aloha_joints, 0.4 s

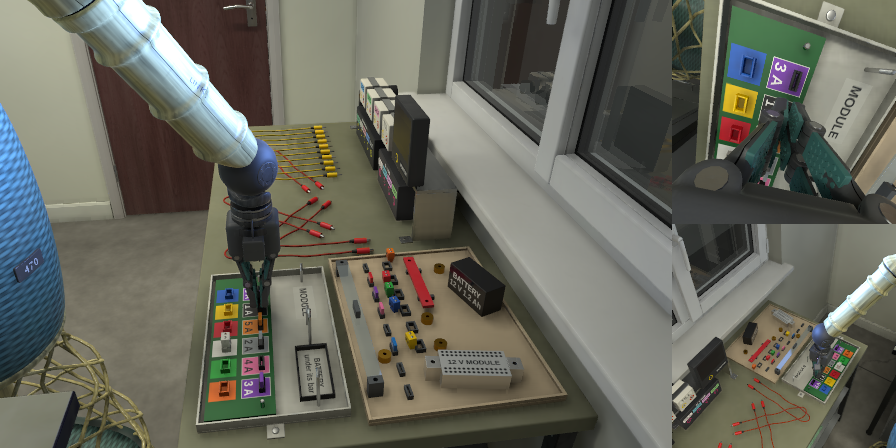R joints 147 -3 38 119 -31 -36 -48, 546 88 52, 0 0 -100, 95 31 0, 4. Torso joints 488. Base. Camera 804 -604 620, -15 84 -51, 98 18 0
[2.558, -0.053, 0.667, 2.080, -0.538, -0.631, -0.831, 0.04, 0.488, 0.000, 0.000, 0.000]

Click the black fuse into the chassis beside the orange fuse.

[2.538, -0.071, 0.653, 2.080, -0.547, -0.602, -0.825, 0.00, 0.488, 0.000, 0.000, 0.000]
